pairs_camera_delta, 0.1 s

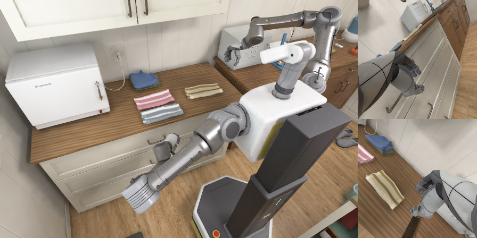R 330 -361 1327, -3 70 71, -60 -58 55, 49, tips 13 18 134, 25 83 135, 7 83 135, -11 84 131. L -20 161 1271, 8 44 89, -31 86 -40, 32, tips 15 -26 134, 25 -74 136, 7 -75 135, -11 -75 131. Base. Camera 1375, 3 -71 -71

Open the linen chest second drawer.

R: position x=+0 y=+0 z=+1 grip=-1 thumb thumb_x=+0 thumb_y=+0 thumb_z=+1 index index_x=+0 index_y=+0 index_z=+1 | L: position x=-12 y=+32 z=+22 rotation rx=+2.8 ry=-4.5 rz=-5.2 grip=-1 thumb thumb_x=+0 thumb_y=+1 thumb_z=+0 index index_x=+0 index_y=+0 index_z=+0 middle middle_x=+0 middle_y=+1 middle_z=+0 ring ring_x=+0 ring_y=+0 ring_z=+0 | base forward=+0 left=+0 turn_left=+0.0
